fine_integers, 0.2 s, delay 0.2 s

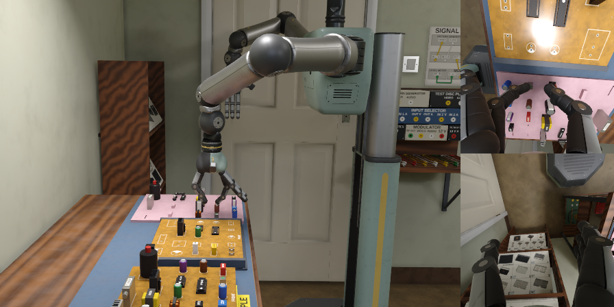R 390 -396 1023, 0 0 -100, 0 100 0, 126, tips 0 -75 145, 23 74 147, 0 74 147, -23 74 147. L 456 274 837, 0 1 -100, 100 1 0, 22, tips 0 21 145, 23 -99 132, 0 -19 146, -23 -99 132. Base. Camera 410 1600 1237, -1 -98 -19, -100 0 1
39001,-39565,102277,-8,-31396,-16,12610,0,-7532,14509,2303,7365,14673,0,7365,14673,-2303,7365,14673,45569,27439,83691,-22104,-22277,-99,2212,0,2065,14469,2303,-9902,13240,0,-1917,14608,-2303,-9902,13239,0,0,0

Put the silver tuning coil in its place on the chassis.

39023,-39543,102280,-6,-31395,-33,12610,0,-7528,14510,2303,7360,14675,0,7360,14675,-2303,7360,14675,44081,24403,79026,-22168,-22328,-24,2218,0,2047,14457,2303,-10302,12840,0,-1856,14599,-2303,-10302,12839,-3,-2,-4
